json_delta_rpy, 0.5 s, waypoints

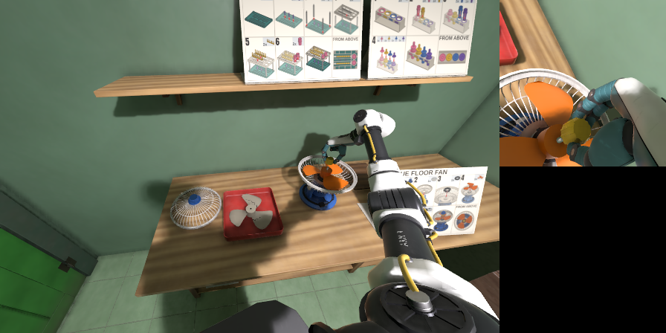R 494 -601 250, 0 -1 -100, 92 38 -1, 23, tips 15 28 124, 24 68 126, 6 65 125, -10 43 56, -22 42 51. Base. Camera 71 -40 704, 72 -28 -63, -37 -93 0

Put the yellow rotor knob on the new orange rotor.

{"arm": {"position": {"x": -0.9, "y": -2.9, "z": -16.3}, "rotation": {"roll": 0.0, "pitch": -0.1, "yaw": 0.2}, "grip": 0.08, "thumb": {"thumb_x": 2.4, "thumb_y": 16.2, "thumb_z": -4.8}, "index": {"index_x": -2.4, "index_y": -9.9, "index_z": -2.9}, "middle": {"middle_x": 0.0, "middle_y": -5.0, "middle_z": -2.0}, "ring": {"ring_x": 0.5, "ring_y": -1.2, "ring_z": 0.3}, "little": {"little_x": 0.7, "little_y": -0.8, "little_z": 0.8}}, "base": {"forward": 0.2, "left": 0.4, "turn_left": 0.0}}
